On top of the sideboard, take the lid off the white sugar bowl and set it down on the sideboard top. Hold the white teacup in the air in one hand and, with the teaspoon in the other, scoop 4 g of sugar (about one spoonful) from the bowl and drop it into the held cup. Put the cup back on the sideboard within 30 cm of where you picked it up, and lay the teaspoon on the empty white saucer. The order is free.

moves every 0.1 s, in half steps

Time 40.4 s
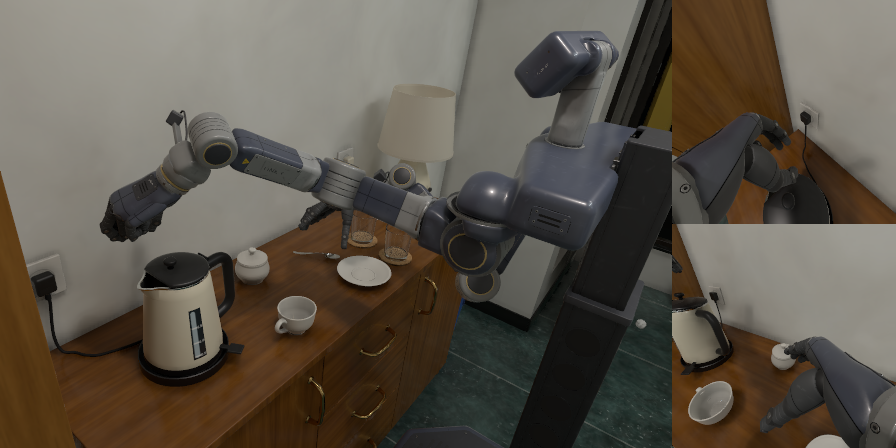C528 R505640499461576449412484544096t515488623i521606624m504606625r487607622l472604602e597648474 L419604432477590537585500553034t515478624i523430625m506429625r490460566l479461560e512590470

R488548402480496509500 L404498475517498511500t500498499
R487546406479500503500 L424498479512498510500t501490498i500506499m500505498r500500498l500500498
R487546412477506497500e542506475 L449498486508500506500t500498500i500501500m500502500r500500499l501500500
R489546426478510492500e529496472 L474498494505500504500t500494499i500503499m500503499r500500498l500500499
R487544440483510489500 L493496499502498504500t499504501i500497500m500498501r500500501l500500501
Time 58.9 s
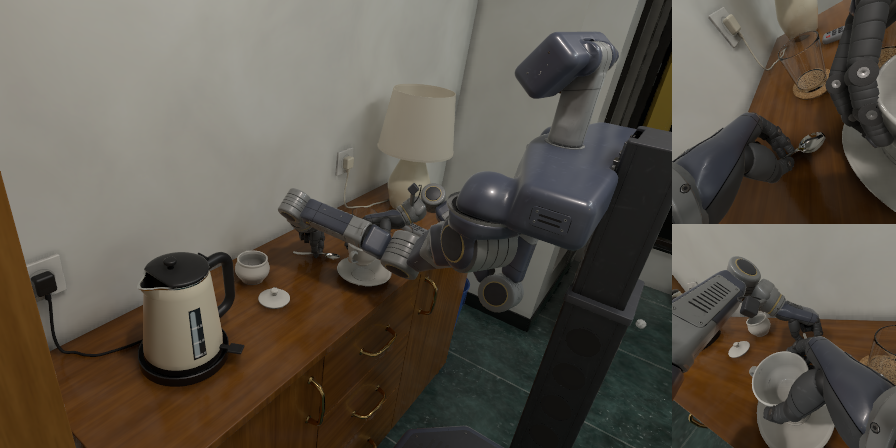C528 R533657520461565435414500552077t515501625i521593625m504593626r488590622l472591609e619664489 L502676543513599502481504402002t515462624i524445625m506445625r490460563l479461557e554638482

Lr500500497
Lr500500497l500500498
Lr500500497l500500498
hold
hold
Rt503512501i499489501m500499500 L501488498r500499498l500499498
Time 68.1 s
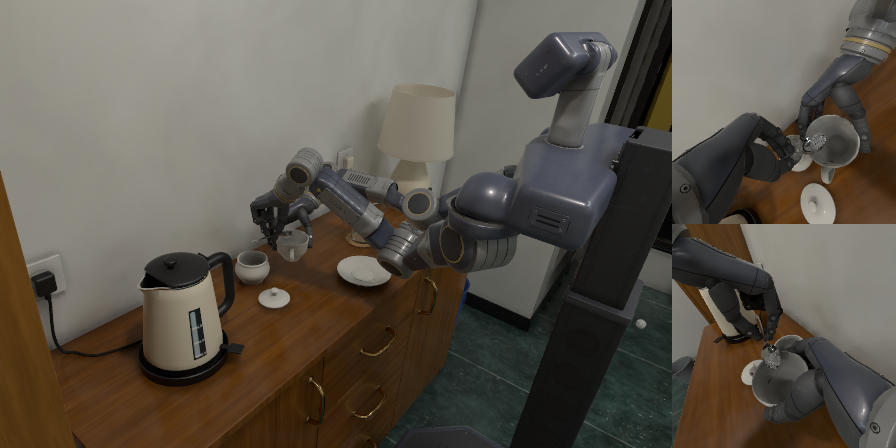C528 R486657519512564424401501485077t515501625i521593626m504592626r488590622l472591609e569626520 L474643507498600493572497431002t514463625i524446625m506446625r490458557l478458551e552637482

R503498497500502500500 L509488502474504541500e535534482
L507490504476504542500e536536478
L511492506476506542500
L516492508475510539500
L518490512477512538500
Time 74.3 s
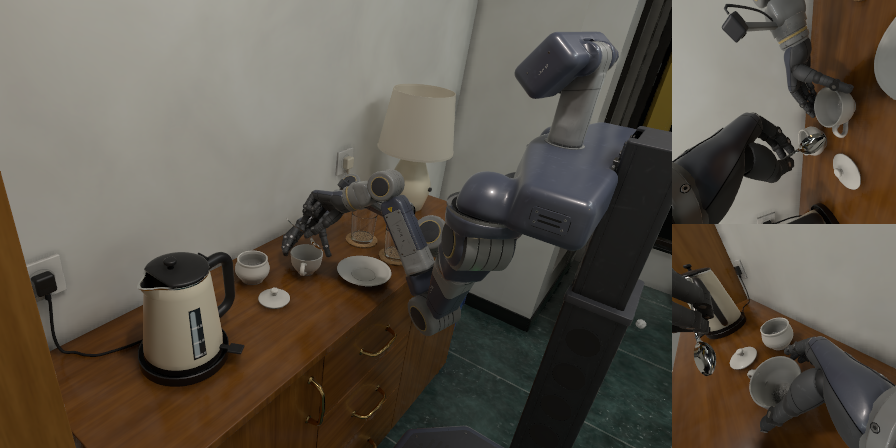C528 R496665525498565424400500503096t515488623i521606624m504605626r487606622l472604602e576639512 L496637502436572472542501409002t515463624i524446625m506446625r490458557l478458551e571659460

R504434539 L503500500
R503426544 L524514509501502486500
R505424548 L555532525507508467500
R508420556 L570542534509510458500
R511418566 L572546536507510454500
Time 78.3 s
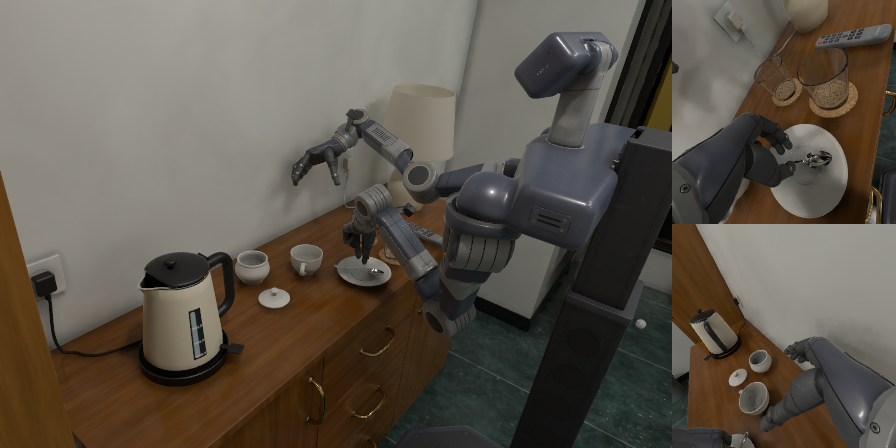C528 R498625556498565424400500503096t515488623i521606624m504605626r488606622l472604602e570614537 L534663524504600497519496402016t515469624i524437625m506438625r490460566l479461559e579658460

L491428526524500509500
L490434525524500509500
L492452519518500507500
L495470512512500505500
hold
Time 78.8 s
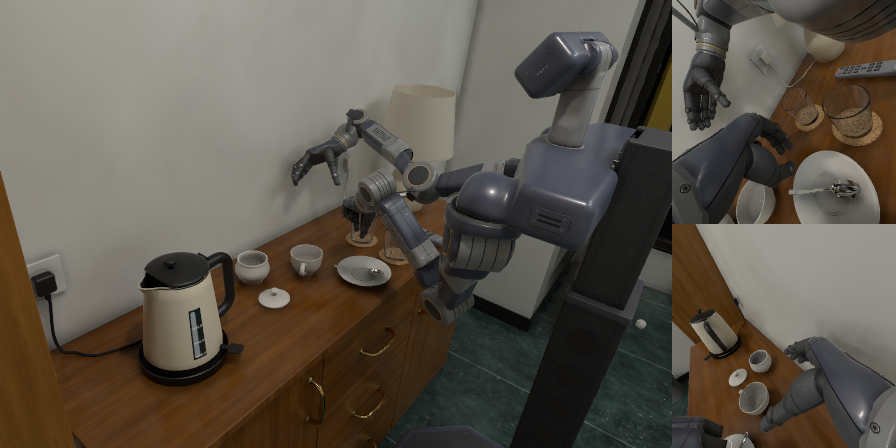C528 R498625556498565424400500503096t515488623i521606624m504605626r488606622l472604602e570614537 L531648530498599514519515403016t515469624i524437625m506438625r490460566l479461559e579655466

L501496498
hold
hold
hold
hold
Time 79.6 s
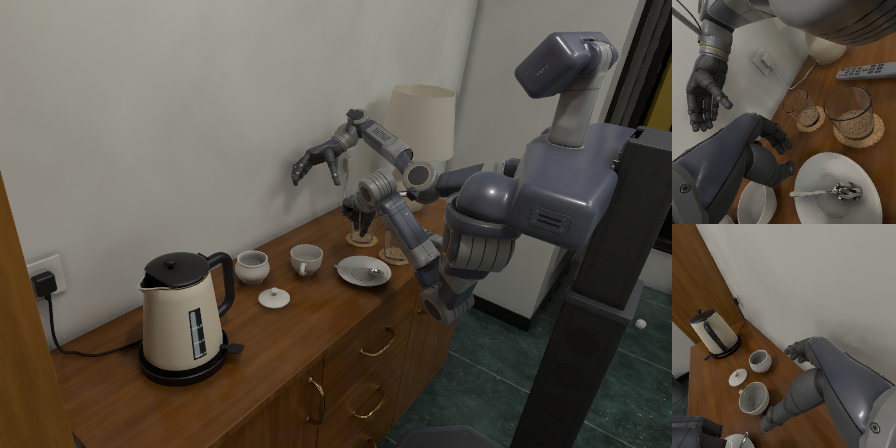C528 R499625556498565424400500503096t515488623i521606624m504605626r488606622l472604602e570614537 L531648531498599515519515403016t515469624i524437625m506438625r490460566l479461559e579655466

hold
hold
hold
hold
hold
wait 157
done
